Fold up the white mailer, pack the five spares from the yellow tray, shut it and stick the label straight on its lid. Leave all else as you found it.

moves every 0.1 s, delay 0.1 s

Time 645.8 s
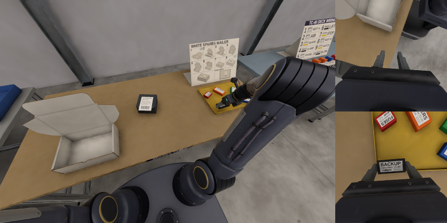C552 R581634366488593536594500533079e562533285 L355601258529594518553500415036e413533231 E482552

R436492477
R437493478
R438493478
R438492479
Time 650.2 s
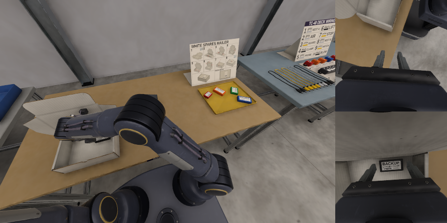C552 R408632317489593536596500529088e488548283 L355602258529594518553500415036e414533231 E482552

R542467507500509500500
R561487510500513499500
R569496512500515499497
R570499512500515500500
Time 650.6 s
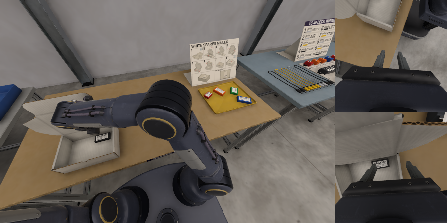C552 R428620321494593537599500515082e505537282 L355602258529594518553500415036e414533231 E482552

R572501514500515500497
R571501516500514499500
R568501521500514499497
R567502527500513499500
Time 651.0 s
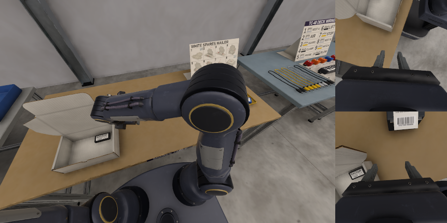C552 R458620327502593537600500494076e525530281 L355602258529594518553500415036e414533231 E482552

R566503533500512500497
R562503536500511500500
R559503537500510499497
R559503539501510499500
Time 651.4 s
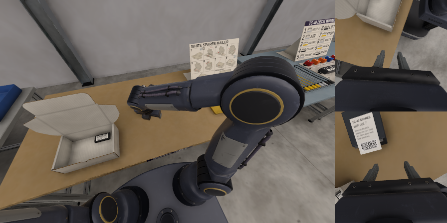C552 R485622341508593536597500476070e539529283 L355602258529594518553500415036e414533231 E482552

R560503540501510500497
R560503540500510500500
R559503539500509500497
R558503539501509499500
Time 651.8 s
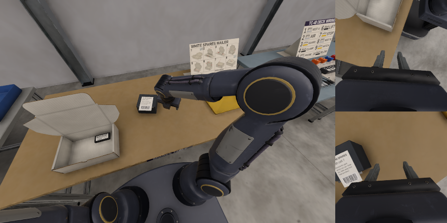C552 R510623359514593534593500462064e546530287 L355602258529594518553500415036e414533231 E482552

R557503539501510499497
R557503539500510500500
R559503539500510500497
R559503539501509500500
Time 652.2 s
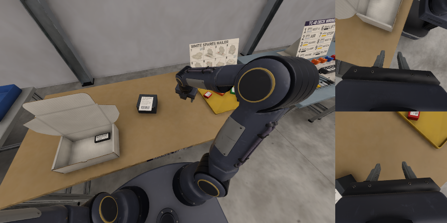C552 R535625376519593532586500449058e547533294 L355602258529594518553500415036e414533231 E482552

R559503539501509500497
R557503538501509500500
R558502539500510500497
R553502536500509500500
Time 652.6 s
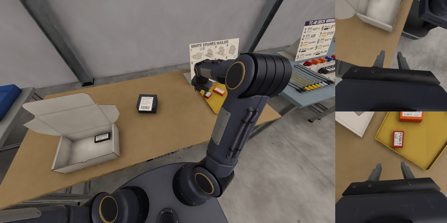C552 R561627393523593529578500438052e547539307 L355602258529594518553500415036e414533231 E482552

R533502522
R511500506501502500500
R500498500
hold
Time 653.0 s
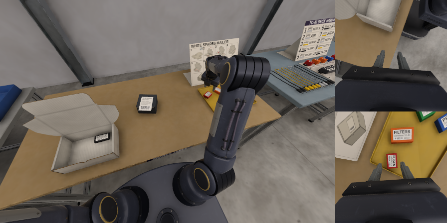C552 R572627401525593527573500432052e548542313 L355601258529594518553500415036e414533231 E482552

R500503500500500499513
R506521502500502499500
R511538505500503500500
R511541505
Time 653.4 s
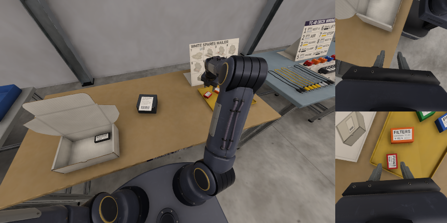C552 R574633402526593527572500431052e548546318 L355602258529594518553500415036e414533231 E482552

R507533504501501500500
R503519501501501500497
hold
R500499499
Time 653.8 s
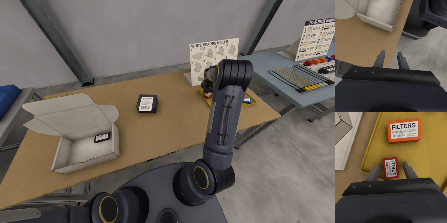C552 R576645403527593527571500429065e547549322 L355602258529594518553500415036e414533231 E482552

hold
hold
R500500499500500500497
hold
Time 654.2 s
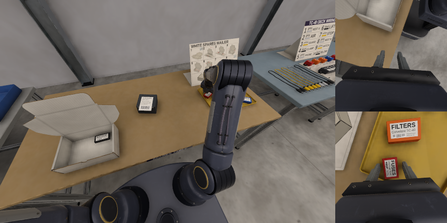C552 R576645403527593527571500429059e547549322 L355602258529594518553500415036e414533231 E482552

R501499499500500500497
R501499500
R500499500500500500497
hold
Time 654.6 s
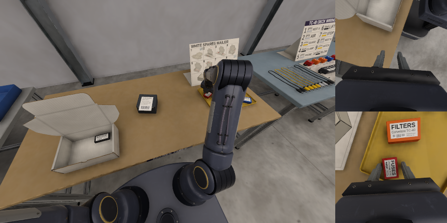C552 R576645403527593527571500429053e547549322 L355602258529594518553500415036e414533231 E482552

R500499499500500500497
hold
R501500499500500500497
hold
